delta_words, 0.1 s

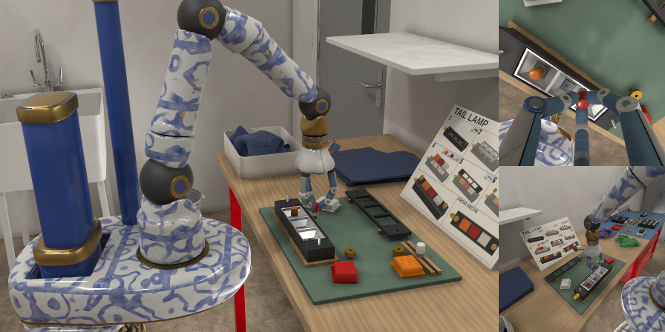R 141 570 1204, 1 100 0, 35 0 -94, 12, tips 0 -13 145, 13 8 145, -12 7 145. Base. Camera 676, -1 36 93, 100 3 0

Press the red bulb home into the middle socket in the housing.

R left 26 down 12 away 9 tipleft 1 close 12t500517490i476487483m523487483 B500500500
